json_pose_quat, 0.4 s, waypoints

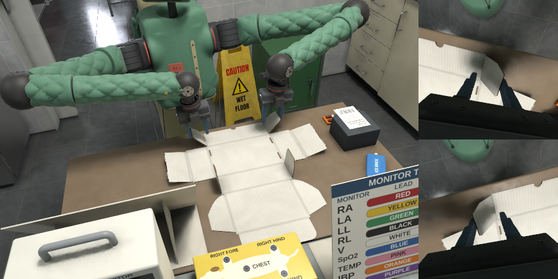R 579 -81 52, 1 8 -100, 14 99 8, 51. L 617 195 53, -1 -9 -100, 14 99 -9, 50. Base. Camera 1475 -290 832, -72 20 -67, 34 94 -8
{"right": {"position": [0.579, -0.081, 0.052], "rotation": [0.003, 0.069, 0.997, 0.042], "gripper": 0.051}, "left": {"position": [0.617, 0.195, 0.053], "rotation": [0.002, -0.068, -0.997, 0.046], "gripper": 0.050}, "base": [0.000, 0.000, 0.000]}

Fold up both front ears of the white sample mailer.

{"right": {"position": [0.585, -0.033, 0.069], "rotation": [0.006, 0.069, 0.990, 0.120]}, "left": {"position": [0.610, 0.148, 0.070], "rotation": [0.010, -0.067, -0.990, 0.122]}}
